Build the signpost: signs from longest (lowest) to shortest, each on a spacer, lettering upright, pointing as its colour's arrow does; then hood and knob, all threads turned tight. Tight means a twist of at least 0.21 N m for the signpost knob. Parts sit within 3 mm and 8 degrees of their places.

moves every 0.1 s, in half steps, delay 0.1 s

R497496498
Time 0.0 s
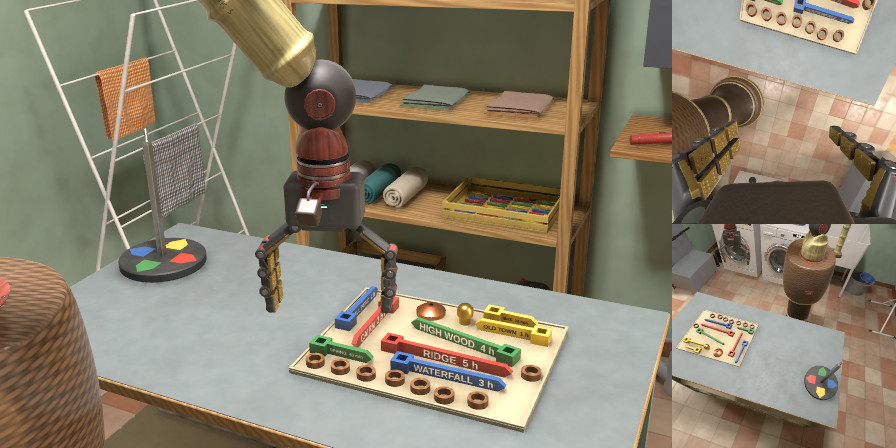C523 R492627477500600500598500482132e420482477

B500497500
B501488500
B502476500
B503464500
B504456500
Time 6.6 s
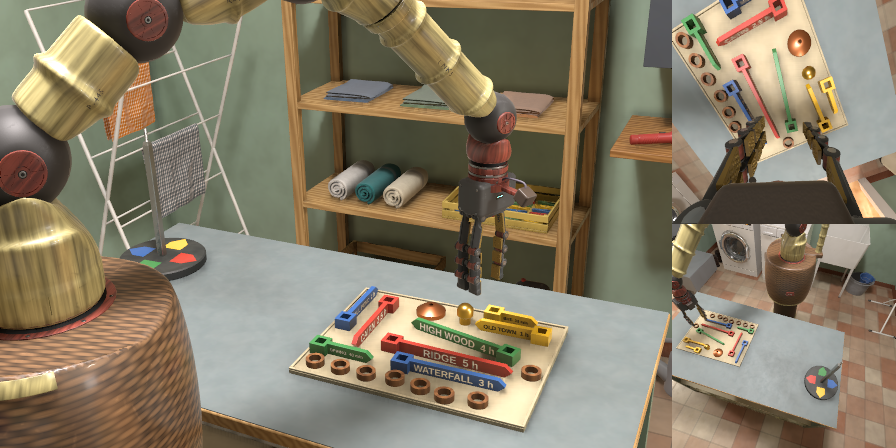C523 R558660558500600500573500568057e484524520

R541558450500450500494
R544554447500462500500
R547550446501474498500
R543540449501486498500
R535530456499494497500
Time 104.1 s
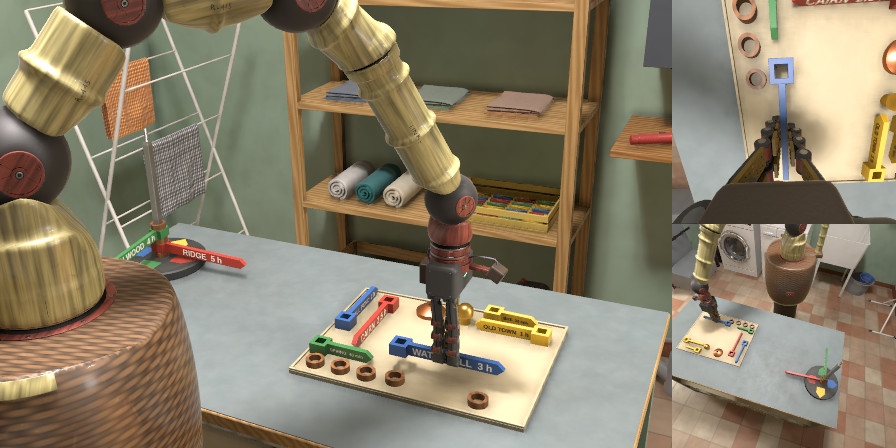C523 R539684541500600500547500588009e483532514

R437422549499538502500
R421430561499548502500
R411438571499556502500
R406442575502560501500
R404442574502562501500
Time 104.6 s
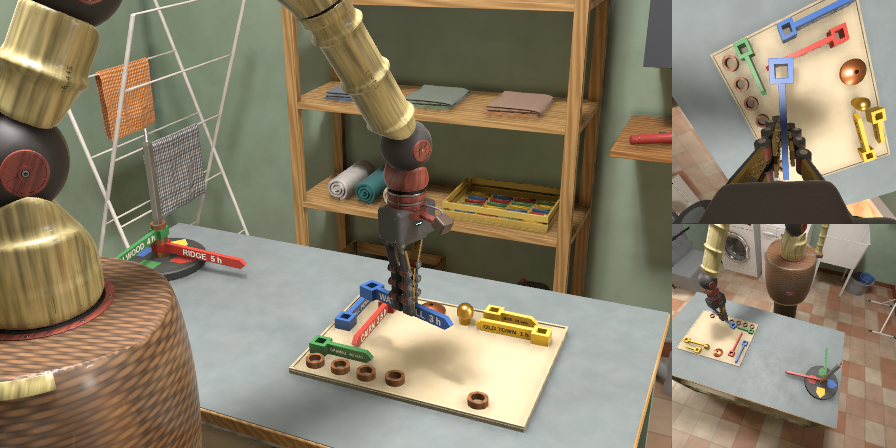C523 R521666556501600499577500563009e469516519

R404442574502562501500
R403442576501562503500
R403442576501562503500
R403442576501562503500
R403442576501562503500
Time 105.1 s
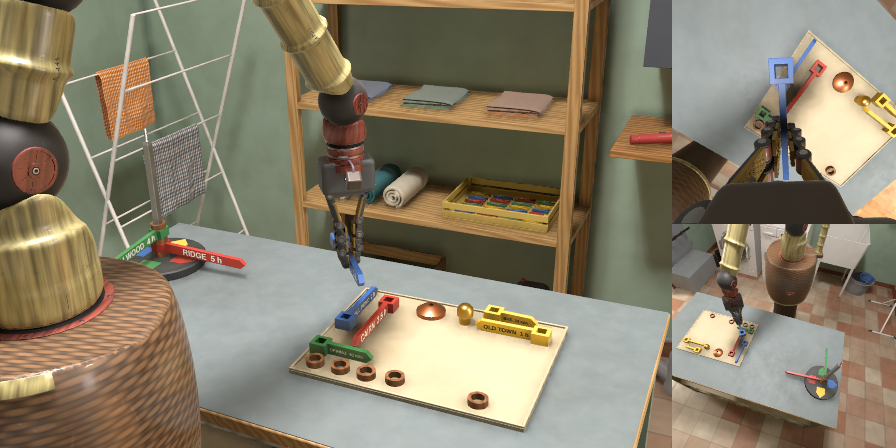C523 R497652575501600500599499514009e451504526

R402440577501562503500
R402440577502562501500
R402442577500562500500
R403442576502562501500
R404442578501562503500
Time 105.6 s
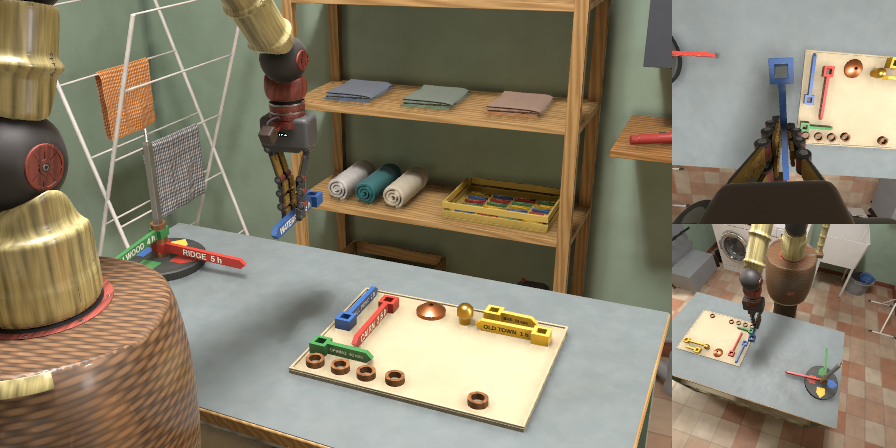C523 R472638595501600500592499460009e435496530

R404442578501562503500
R404442578502562501500
R403442576502562501500
R405440577502562501500
R403442576501562503500
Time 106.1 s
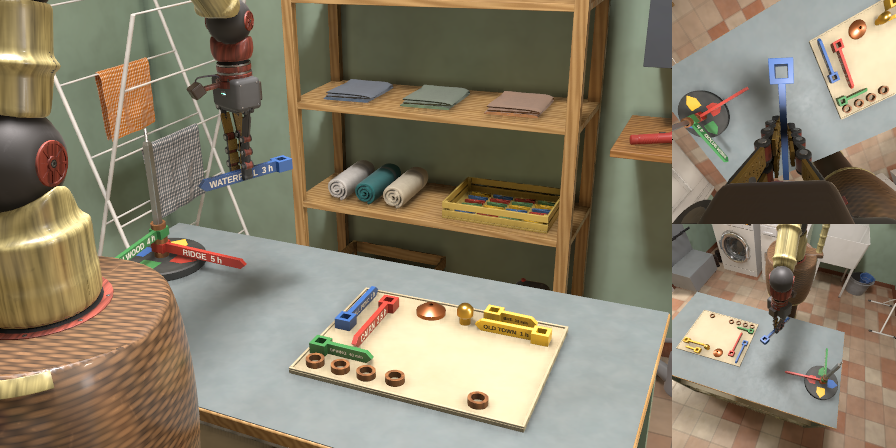C523 R448624615501600500557500418009e421492534

R404446578502562501500
R404450578502562501500
R402454577502562501500
R402462577502562501500
R402474577502562501500
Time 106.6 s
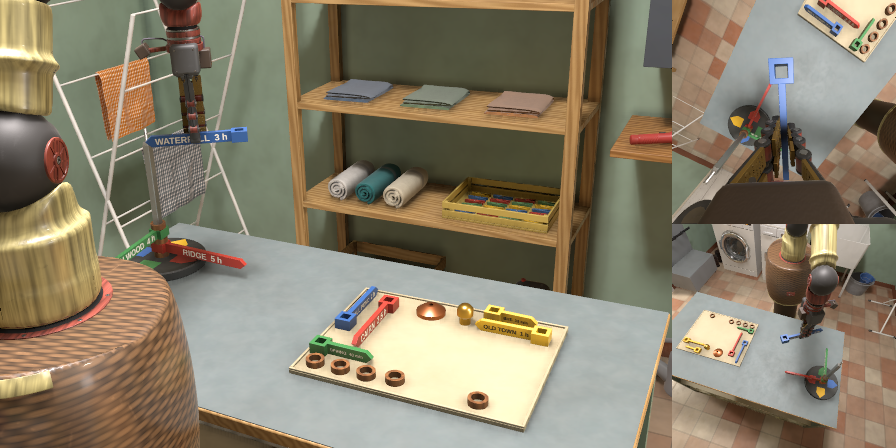C523 R423611635501600500506500400009e410493542

R402484577502560501500
R410494572502552501500
R422500563502540501500
R440504548501526503500
R458502533502514501500
